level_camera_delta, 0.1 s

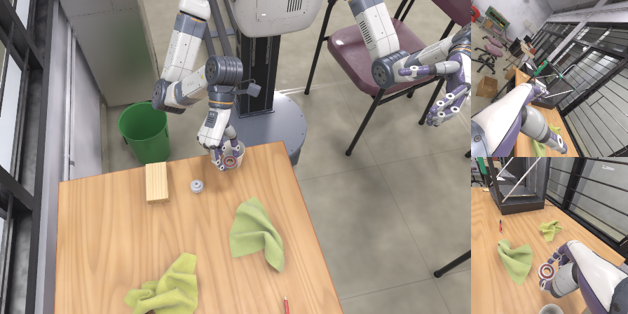R -21 814 506, 33 90 -27, -62 -1 -79, 20, tips 15 23 124, 15 72 125, 6 45 63, -10 43 56, -22 42 51. L 363 568 513, -96 10 -25, -24 7 97, 96, tips 15 12 123, 21 -106 124, 4 -106 125, -13 -107 122, -28 -104 102. Base. Camera 1712, -1 85 53, 100 1 0

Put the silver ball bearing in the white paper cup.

R504516549501498500485t501512498i502488497m500500501r500499500l500500500 L500500500 B500500500
